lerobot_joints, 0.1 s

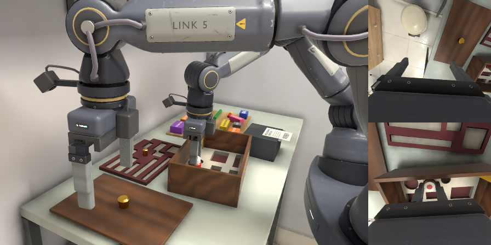R joints -25 51 12 78 -29 66 50, 494 42 59, 1 0 -100, -3 -100 0, 29. L joints 4 36 -12 54 -13 86 -13, 562 379 177, 0 0 -100, 0 -100 0, 110. Torso joints 369. Base. Camera 361 717 416, 23 -91 -35, -96 -26 5
{"right_j1.pos": -24.7, "right_j2.pos": 51.0, "right_j3.pos": 11.9, "right_j4.pos": 77.6, "right_j5.pos": -28.9, "right_j6.pos": 66.2, "right_j7.pos": 49.6, "right_grip.pos": 26, "left_j1.pos": 3.9, "left_j2.pos": 35.6, "left_j3.pos": -11.9, "left_j4.pos": 54.5, "left_j5.pos": -12.6, "left_j6.pos": 85.8, "left_j7.pos": -13.0, "left_grip.pos": 100, "t1.pos": 369.4, "forward.pos": 0.0, "left.pos": 0.0, "turn_left.pos": 0.0}

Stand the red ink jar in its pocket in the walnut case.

{"right_j1.pos": -24.6, "right_j2.pos": 51.3, "right_j3.pos": 11.8, "right_j4.pos": 77.9, "right_j5.pos": -28.9, "right_j6.pos": 65.7, "right_j7.pos": 49.7, "right_grip.pos": 24, "left_j1.pos": 3.9, "left_j2.pos": 35.6, "left_j3.pos": -11.9, "left_j4.pos": 54.5, "left_j5.pos": -12.6, "left_j6.pos": 85.8, "left_j7.pos": -13.0, "left_grip.pos": 100, "t1.pos": 369.5, "forward.pos": -0.2, "left.pos": 0.1, "turn_left.pos": 0.0}
